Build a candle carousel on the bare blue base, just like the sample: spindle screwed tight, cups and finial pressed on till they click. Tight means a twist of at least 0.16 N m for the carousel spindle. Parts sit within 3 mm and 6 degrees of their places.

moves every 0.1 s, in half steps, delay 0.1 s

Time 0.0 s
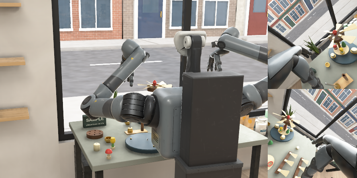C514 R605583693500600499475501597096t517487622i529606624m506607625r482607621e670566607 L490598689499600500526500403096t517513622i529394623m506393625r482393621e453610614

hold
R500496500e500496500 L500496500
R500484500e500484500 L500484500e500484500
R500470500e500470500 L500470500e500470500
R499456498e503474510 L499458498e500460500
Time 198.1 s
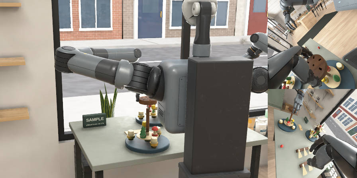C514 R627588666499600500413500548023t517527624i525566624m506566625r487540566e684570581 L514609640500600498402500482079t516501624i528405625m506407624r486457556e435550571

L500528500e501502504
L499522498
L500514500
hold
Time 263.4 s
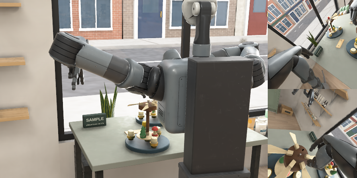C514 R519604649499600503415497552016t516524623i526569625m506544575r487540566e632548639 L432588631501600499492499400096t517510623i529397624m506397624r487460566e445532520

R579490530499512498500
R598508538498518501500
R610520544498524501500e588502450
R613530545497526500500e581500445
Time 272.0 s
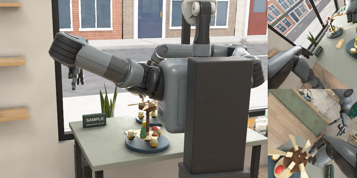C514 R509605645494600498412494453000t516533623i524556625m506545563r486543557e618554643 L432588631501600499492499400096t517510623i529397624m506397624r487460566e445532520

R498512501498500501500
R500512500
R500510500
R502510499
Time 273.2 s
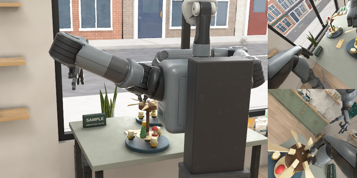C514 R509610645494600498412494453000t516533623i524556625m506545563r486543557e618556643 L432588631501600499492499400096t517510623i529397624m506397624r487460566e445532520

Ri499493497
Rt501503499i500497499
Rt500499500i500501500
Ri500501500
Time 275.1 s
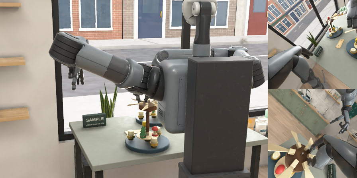C514 R509610645494600498412494453011t517527623i525565625m506544574r487540567e618556643 L432588631501600499492499400096t517510623i529397624m506397624r487460566e445532520

R503480500
R506480501
R508486501
R507494502
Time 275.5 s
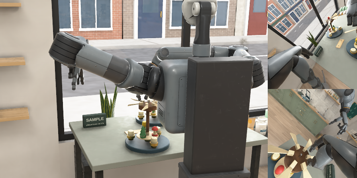C514 R509606645494600498412494453011t517527623i525565625m506544574r487540567e619554643 L432588630501600499492499400096t517510623i529397624m506397624r487460566e445532520

R504498502
hold
hold
Rt500502500i500497500
Rt500504500i500494500
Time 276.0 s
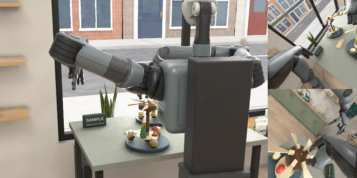C514 R510606646494600498412494453011t517527623i525565625m506544574r487540567e619554643 L432588631501600499492499400096t517510623i529397624m506397624r487460566e445532520

Rt500504500
Rt500504500i500494500
Rt500504500i500494500
Ri500494500
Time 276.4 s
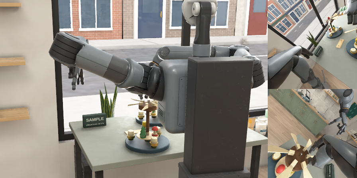C514 R510606646494600498412494453003t517532623i525558625m506544574r487540567e619554643 L432588631501600499492499400096t517510623i529397624m506397624r487460566e445532520

Rt500504500i500493499
Rt500504500
Rt500504500i500497500
Rt500504500
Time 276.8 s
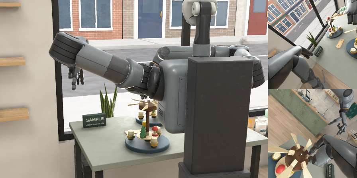C514 R510606646494600498412494453000t517536623i524551625m506544574r487540567e619554643 L432588630501600499492499400096t517510623i529397624m506397624r487460566e445532520

Rt500504500i500499500
Rt500504500
Rt500502499i500496499
Rt500506498i499492497m500500498r500500498
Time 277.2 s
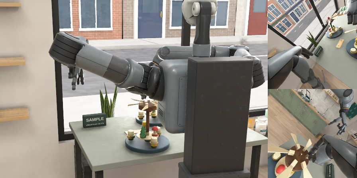C514 R510606646494600498412494453000t517539624i524552625m506544574r487540567e619554643 L432588630501600499492499400096t517510623i529397624m506397624r487460566e445532520

Rt501506498m500500497r500500497
Rm500500497r500500497
Rt501505499i500498499m500500497r500500497
Rt501504499i500499500
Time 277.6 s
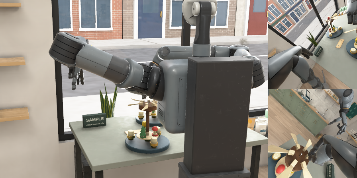C514 R510606646494600498412494453000t516538624i524548624m506544571r487541563e619554643 L432588631501600499492499400096t517510623i529397624m506397624r487460566e445532520

Rm500499500r500501500
Ri500501500m500500502r500500502
Rt502507498i500497498m500500501r500500501
Ri500496498m500500499r500500499
Rt501505499i500499500
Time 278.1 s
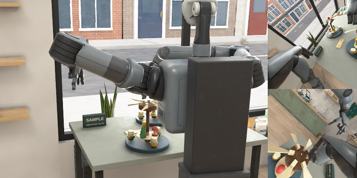C514 R510606646494600498412494453000t516538624i524548624m506544571r487541563e619554643 L432588631501600499492499400096t517510623i529397624m506397624r487460566e445532520

Rt501504499m500500501r500500501
R500502500
R500506500t502506498i500496498m500500501r500500501
R500508500m500500499r500500499
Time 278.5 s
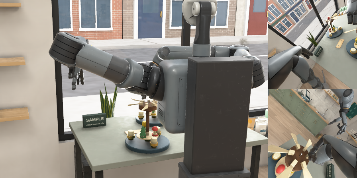C514 R510607646494600498412494453000t516539624i524549624m506544572r487541564e619555643 L432588630501600499492499400096t517510623i529397624m506397624r487460566e445532520

R500508500t502506498m500500498r500500498
R500508500t501504499i500499500m500500499r500500499
R500506500m500500501r500500501
R500506500
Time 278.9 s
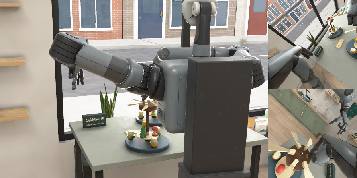C514 R510608646494600498412493453000t515539624i524549624m506544571r487541563e619556643 L432588630501600499492499400096t517510623i529397624m506397624r487460566e445532520

R502508499t502507498i500496498
R502498499m500500498r500500499
Rt502505499i500498499r500500498
Rt502504499i500501500m500500499r500500499
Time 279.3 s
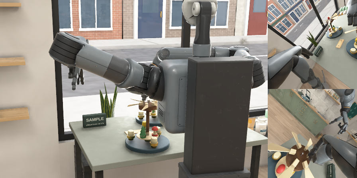C514 R510608646494600498412493453000t515538624i523547624m506544570r487541563e619556643 L432588631501600499492499400096t517510623i529397624m506397624r487460566e445532520

Rm500500502r500500501
R500500500t502504499m500500503r500500502
Rr500500502
hold
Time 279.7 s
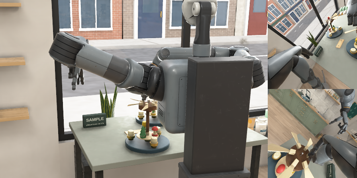C514 R510608646494600498412494453000t515538624i524548624m506544572r487541564e619556643 L432588630501600499492499400096t517510623i529397624m506397624r487460566e445532520

Rm500500501r500500501
hold
hold
hold
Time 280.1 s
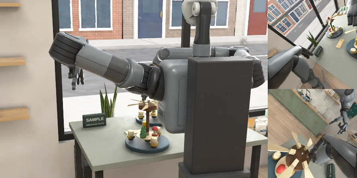C514 R510608646494600498412494453000t515538624i524548624m506544573r487541565e619556643 L432588631501600499492499400096t517510623i529397624m506397624r487460566e445532520

hold
hold
hold
hold
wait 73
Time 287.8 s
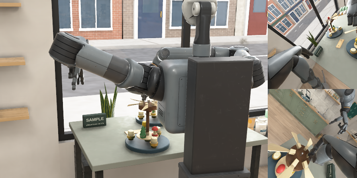C514 R510608646494600498412494453000t515538624i524548624m506544573r487541565e619556643 L432588630501600499492499400096t517510623i529397624m506397624r487460566e445532520

hold
hold
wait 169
R500484500
R502468499
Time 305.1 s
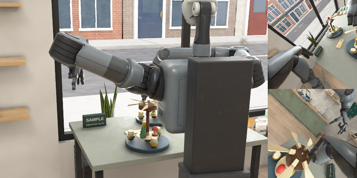C514 R510608646494600498412494453000t515538624i524548624m506544573r487541565e619555643 L432588631501600499492499400096t517510623i529397624m506397624r487460566e445532520

R515458496
R535462493502498499500
R563474490502494499500e551484488
R587488489500492497500e575490480
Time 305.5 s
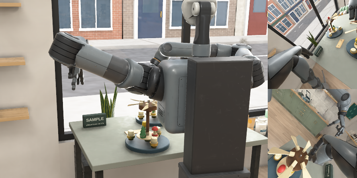C514 R515600645494600499413494452000t515538624i524548624m506544573r487541565e626552641 L432588630501600499492499400096t517510623i529397624m506397624r487460566e445532520

R606506487500492497500e588502473
R612520485500490497500e592504465
R613536486500488497500e590510459
R609546487499486496500e580512456
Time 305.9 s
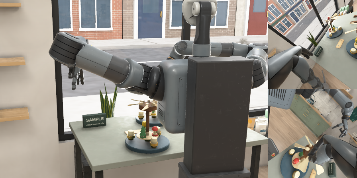C514 R537602642495600499416496446000t515538624i524548624m506544573r487541565e646552634 L432588631501600499492499400096t517510623i529397624m506397624r487460566e445532520

R605556490501486494500e573514454
R601566493501486494500e561514455
R596574497499486496500e553512457
R591580501500486497500
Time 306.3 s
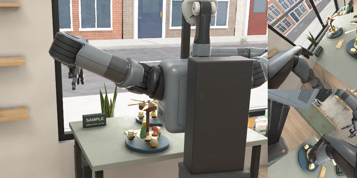C514 R560614640498600499422498438000t515538624i524548624m506544573r487541565e660555624 L432588630501600499492499400096t517510623i529397624m506397624r487460566e445533520

R585582505502488496500
R582584508502490496500
R575584508500492497500
R566584507500494497500
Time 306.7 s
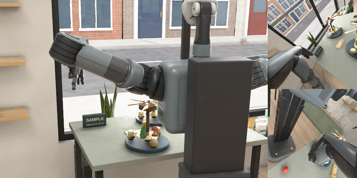C514 R578632641499600500427499432000t515538624i524548624m506544573r487541565e667560617 L432588630501600499492500400096t517510623i529397624m506397624r487460566e445533520

R550572507e508516491
R534558504e502508499
R517538502e502510499
R504522499e500512503
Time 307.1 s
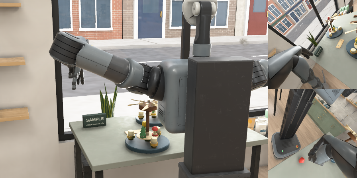C514 R588647642500600500428500430000t515538624i524548624m506544573r487541565e668563616 L432588631501600499492499400096t517510623i529397624m506397624r487460566e445532520

R500510500500498500500
hold
hold
hold
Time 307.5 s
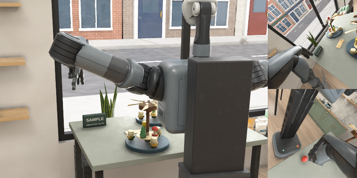C514 R588649642500600500429500429000t515538624i524548624m506544573r487541565e668563616 L432588630501600499492499400096t517510623i529397624m506397624r487460566e445533520

hold
Ri500503501
Rt501498500i501508502m500500504
Rt501483503i503528505m500504522
Rt500463502i504541503m500525543r500499501
Rt501461500i505549498m500549544
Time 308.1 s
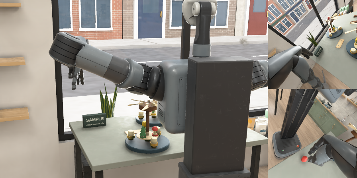C514 R588649642500600500429500429022t516522627i526573629m506548598r487541565e668563616 L432588631501600499492499400096t517510623i529397624m506397624r487460566e445533520

Rt501468496m500557527r500500502
Rt501480495r500500501
Ri501507498m500519500
Rm500507499
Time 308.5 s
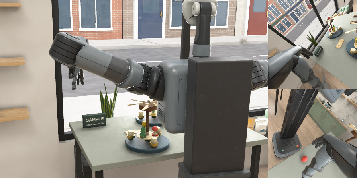C514 R588649642500600500429500429096t517489622i529605624m506604625r487540567e668563616 L432588630501600499492499400096t517510623i529397624m506397624r487460566e445533520

hold
Rt500499500m500501500
hold
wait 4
R500510500t500512502i499495501m500494500
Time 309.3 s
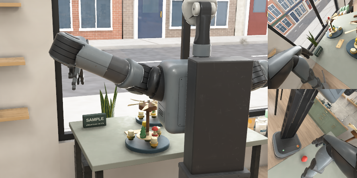C514 R588649642500600500429500430096t517487622i529606624m506607625r487540567e668563616 L432588631501600499492499400096t517510623i529397624m506397624r487460566e445533520

R500518500t500518502i499489501m500489500
R500520500t500517501i499489500m500488500
R500518500t500512500i499491499m500488500
R500514500t500511500i499492499m500488500
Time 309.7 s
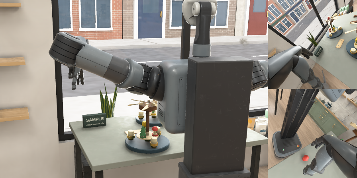C514 R588652642500600500429500429073t517505624i528593625m506595625r487540567e668566617 L432588631501600499492499400096t517510623i529397624m506397624r487460566e445533520

R500508500t500511500i499488500m500488500
Rt500509500i499487500m500488500
Rt500504500i499488500m500488500
Rt500502500i500495500m500495500
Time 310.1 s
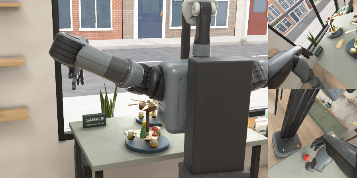C514 R588654642500600500429500429047t517516624i527580625m506580625r487540567e667566617 L432588630501600499492499400096t517510623i529397624m506397624r487460566e445533520

Rt500502500i500496500m500495500
Rt500503500m500498500
Rt500501500
Rt500505499i500496499m500496499r500500497
Rt500501500i500499500m500499500r500501500
R502504499t500502500i500498500m500498500r500500501
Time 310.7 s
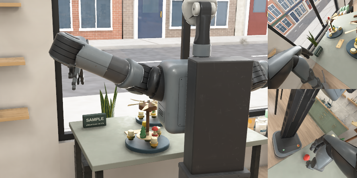C514 R588654642500600500429500429035t517521623i526572624m506572624r487540565e667566617 L432588630501600499492499400096t517510623i529397624m506397624r487460566e445533520

R502520499t500503500i500497500m500496500
R500534497t500504500i500496500
R500536497t500504500i500496500m500495500
R499530498t500504500i500496500m500496500
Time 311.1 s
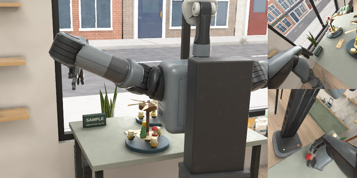C514 R589660641500600500429500429028t517524623i526569624m506568624r487540567e667569618 L432588631501600499492499400096t517510623i529397624m506397624r487460566e445533520

R500520500t500504500i500496500m500496500
R500510500t500504500i500496500m500496500
R500504500t500504500i500496500m500496500
Rt500504500i500496500m500496500
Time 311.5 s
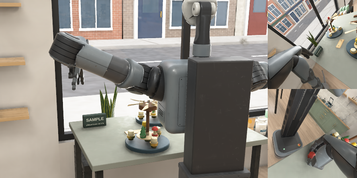C514 R588663642500600500429500429019t517528623i525564624m506563624r487540567e666571618 L432588630501600499492499400096t517510623i529397624m506397624r487460566e445533520

Rt500504500i500496500m500496500
Rt500504500i500496500m500496500
Rt500505500i500496500m500496500
Rt499500500i500501500m500495500
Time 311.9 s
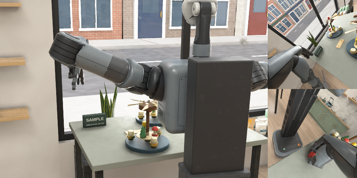C514 R589662642500600500429500429013t517530624i525560625m506559625r487540567e666571618 L432588630501600499492499400096t517510623i529397624m506397624r487460566e445533520

Rt500504499i500499500m500499500r500500499
Rt500507498i500497499m500499499r500500497
R500502500t500506498i500497499
Rt500506499m500498499r500500497
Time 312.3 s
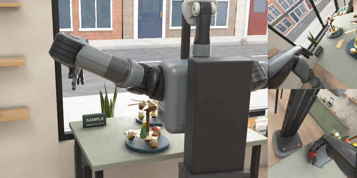C514 R588663642500600500429500429011t517532624i525560625m506559625r487540565e666571618 L432588630501600499492499400096t517510623i529397624m506397624r487460566e445533520

Rm500497499r500500497
Rt501505499r500501498
R500498500t501506498i500496499r500501498
R500484500t501508498m500496498r500501498
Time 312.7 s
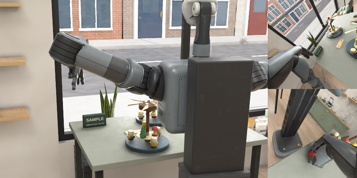C514 R588662642500600500429500429011t517532624i525560625m506558625r487541562e666571618 L432588630501600499492499400096t517510623i529397624m506397624r487460566e445533520

R497464500r500501498
R483438498500502500500r500501498e504466499
R468418497r500501498
R448404495500502500500
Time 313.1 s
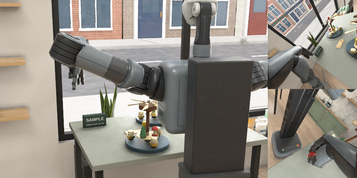C514 R585650641500600501428500430010t517532624i525561625m506558624r487542559e667565618 L432588631500600499492499400096t517510623i529397624m506397624r487460566e445533520

R434398493500502500500
R424398490500502500500t501506499m500497499
R420402491498504501500e467474533
R416406492498504501500
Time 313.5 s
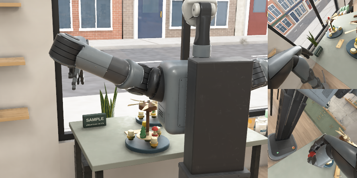C514 R569628640500600501427500432011t517532624i525560625m506558625r487542558e662559623 L432588630501600499492499400096t517510623i529397624m506397624r487460566e445533520

R412408494t501507498
R408412495500504500500
R404416496e431476545
R396424496498504501500e421476545
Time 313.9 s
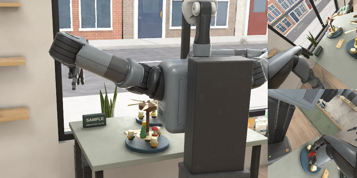C514 R549609639500600501425501434011t517532624i525560625m506558625r487542558e649555632 L432588631500600499492499400096t517510623i529397624m506397624r487460566e445532520

R393432499e410480544
R390446501e404486539
R392464504501502502500e400488531
R408490505501504502500e417496521
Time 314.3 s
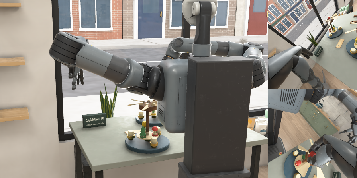C514 R525597639501600500424501435011t517532624i525560625m506558625r487542558e628551641 L432588630500600499492499400096t517510623i529397624m506397624r487460566e445532520

R432510504e441506512
R462520504e465508507
R487522503
R498516501
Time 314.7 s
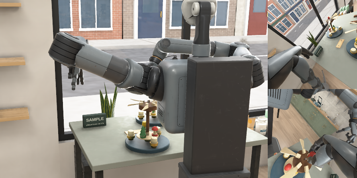C514 R515600640501600501423501436011t517532624i525560625m506558625r487542558e619552643 L432588630501600499492499400096t517510623i529397624m506397624r487460566e445532520

R500508500
hold
hold
hold
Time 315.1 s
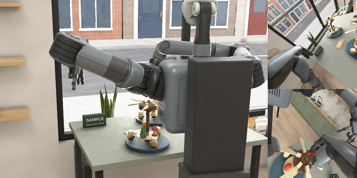C514 R515601640500600501423501436011t517532624i525560625m506558625r487542558e619552643 L432588630501600499492499400096t517510623i529397624m506397624r487460566e445532520

hold
hold
R503512500496500505500
R504524502495500509500
R504524502496500508500
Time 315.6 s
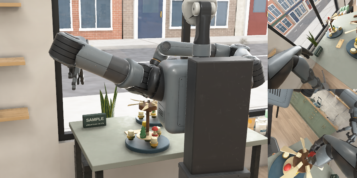C514 R515604640497600499424497436011t517532624i525560625m506558625r487542558e621555643 L432588630501600499492500400096t517510623i529397624m506397624r487460566e445532520

R503518500
R502514499
R499510498
R499506498
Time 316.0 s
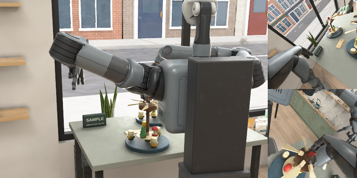C514 R516607640495600498424495436011t517532624i525560625m506558625r487542558e621557643 L432588631501600499492499400096t517510623i529397624m506397624r487460566e445532520

R500506500
hold
hold
hold
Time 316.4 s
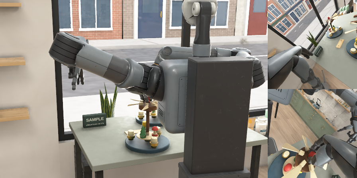C514 R516608640495600498424495436011t517532624i525560625m506558625r487542558e621558643 L432588631501600499492499400096t517510623i529397624m506397624r487460566e445532520

R500502500
R500506500
R500508500
R500508500t500507498m500496498
R502506499
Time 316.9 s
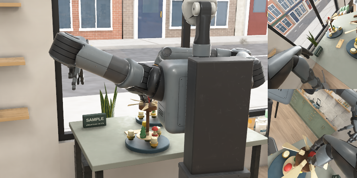C514 R516609640495600498424495436010t517532624i525560625m506558624r487542558e621558643 L432588630501600499492499400096t517510623i529397624m506397624r487460566e445532520

hold
R500504500
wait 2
R500500500
R500496500
Rt501505499m500497499
Rm500498499
Rr500499501
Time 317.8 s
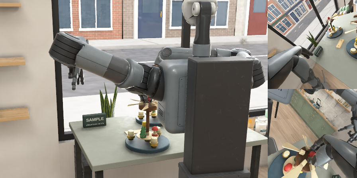C514 R516609640495600498424495436011t517532624i525560625m506558624r487542559e621558643 L432588631501600499492499400096t517510623i529397624m506397624r487460566e445532520

Rt500505499
Rt500504499i500497499
Rt500501500i500499500m500499500r500501500
R500500500t500499500i500501500m500501500r500501499
Rt500499500i500501500
Rt500498500i500502500m500502500
R502500499t500498500i500503500m500503500
Rt500496500i500504500m500504500
Rt500498500m500505500r500499503
